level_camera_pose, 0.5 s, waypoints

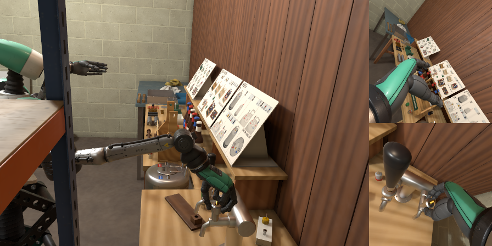R 118 472 707, 0 100 -1, 100 0 -8, 23, tips 16 28 124, 24 67 125, 6 66 124, -10 43 56, -22 42 51. L -406 217 1483, 99 8 -8, -7 -2 -100, 96, tips 15 12 123, 21 -106 124, 4 -106 125, -13 -107 122, -28 -104 102. Base. Camera 1494, 2 31 95, 100 -6 0
R530618427500600499600500492023t500500500i500500500m500500500r500500500l500500500 L398554621599508492493498400096t500500500i500500500m500500500r500500500l500500500 B500500500

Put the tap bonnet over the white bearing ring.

R530617427500600499600500492008t500513496i499492498m500493497 L399554621
